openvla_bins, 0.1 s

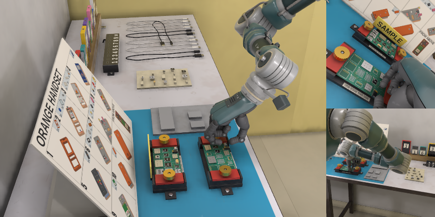R 152 89 940, 1 85 53, -100 5 -6, 7, tips 17 31 107, 18 63 108, 6 43 74, -10 40 66, -21 39 59. Base. Camera 616, -2 -84 -54

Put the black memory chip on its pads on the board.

128 130 129 128 128 128 18 128 128 128 128 128 128 128 128 128 128 128 128 128 128 128 128 128 128
